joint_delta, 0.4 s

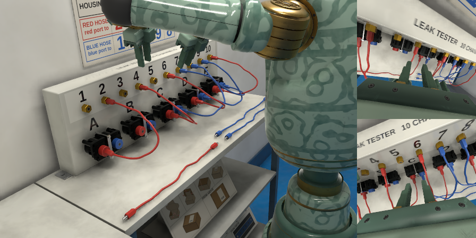R joints 127 6 -119 107 -118 76 -93, 477 -3 268, 48 -5 -87, -11 -99 -1, 27. L joints 112 36 -101 94 -102 84 -141, 536 129 303, 17 -25 -95, 9 -96 26, 27. Torso joints 355. Base. Camera -204 913 554, 57 -72 -40, -80 -60 -6

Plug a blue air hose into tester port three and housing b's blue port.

R510609457634452558639500 L492472488631388484839500 B500500500
